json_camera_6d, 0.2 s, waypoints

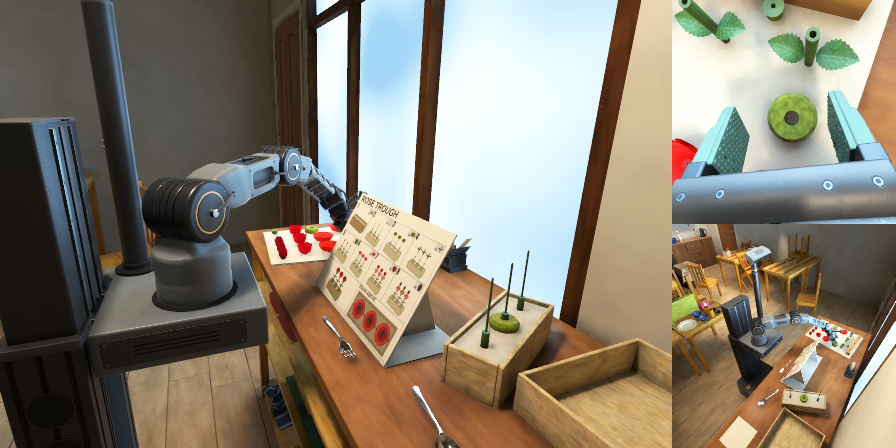R 71 27 1401, 49 62 61, 64 22 -74, 72. Base. Camera 500, 0 -96 -28
{"arm": {"position": [0.071, 0.027, 1.401], "rotation": [0.591, -0.752, 0.294, 0.642, 0.217, -0.735], "gripper": 0.072}, "base": [0.000, 0.000, 0.000]}

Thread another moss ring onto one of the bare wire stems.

{"arm": {"position": [0.073, 0.030, 1.403], "rotation": [0.594, -0.751, 0.289, 0.637, 0.219, -0.739], "gripper": 0.072}, "base": [0.000, 0.000, 0.000]}
